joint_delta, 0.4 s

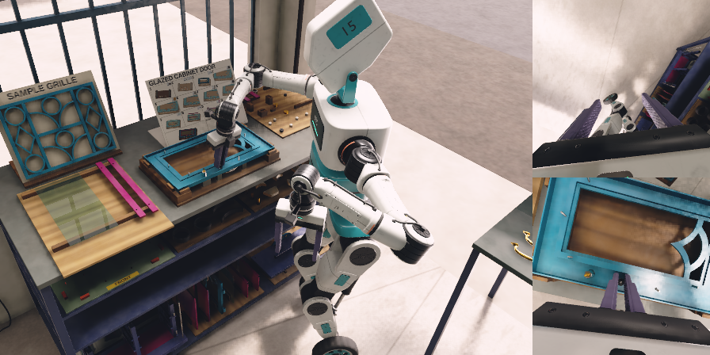R joints 89 30 -89 102 79 -97 122, 474 -141 75, 14 -16 -98, -77 -64 0, 14. L joints 101 101 -78 130 104 -109 -79, 260 419 170, 0 0 -100, 94 -35 0, 95. Torso joints 368. Base. Camera 465 1294 1123, -10 -78 -61, -100 9 4

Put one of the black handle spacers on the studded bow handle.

R491500496500491507501486 B500500500
